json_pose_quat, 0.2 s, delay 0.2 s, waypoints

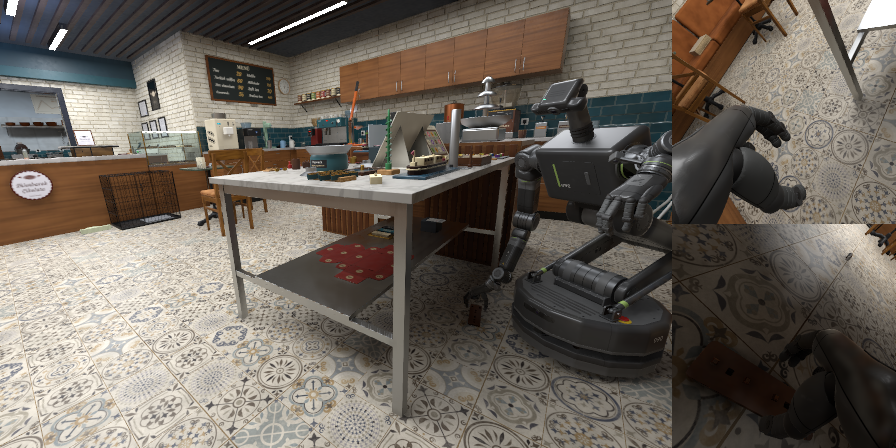R 282 -316 57, 0 0 -100, 72 -69 0, 71, tips 15 4 124, 23 89 126, 6 90 126, -10 40 65, -22 40 58. L 480 332 698, 2 0 -100, -100 0 -2, 56, tips 15 -11 124, 24 -82 125, 7 -82 125, -10 -40 66, -21 -39 59. Base. Camera 1341 816 934, -25 -93 -27, -96 27 -4
{"right": {"position": [0.282, -0.316, 0.057], "rotation": [0.000, -0.920, -0.391, -0.003], "gripper": 0.071, "thumb": [0.015, 0.004, 0.124], "index": [0.023, 0.089, 0.126], "middle": [0.006, 0.090, 0.126], "ring": [-0.010, 0.040, 0.065], "little": [-0.022, 0.040, 0.058]}, "left": {"position": [0.480, 0.332, 0.698], "rotation": [0.009, -0.708, 0.707, -0.006], "gripper": 0.056, "thumb": [0.015, -0.011, 0.124], "index": [0.024, -0.082, 0.125], "middle": [0.007, -0.082, 0.125], "ring": [-0.010, -0.040, 0.066], "little": [-0.021, -0.039, 0.059]}, "base": [0.000, 0.000, 0.000]}

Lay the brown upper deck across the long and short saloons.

{"right": {"position": [0.282, -0.316, 0.047], "rotation": [0.001, -0.920, -0.391, -0.002], "gripper": 0.072, "index": [0.023, 0.090, 0.126], "ring": [-0.009, 0.040, 0.066], "little": [-0.022, 0.040, 0.059]}, "left": {"position": [0.480, 0.332, 0.697], "rotation": [0.010, -0.707, 0.707, -0.006], "index": [0.024, -0.081, 0.125], "ring": [-0.010, -0.041, 0.065], "little": [-0.021, -0.039, 0.060]}, "base": [0.000, 0.001, 0.000]}
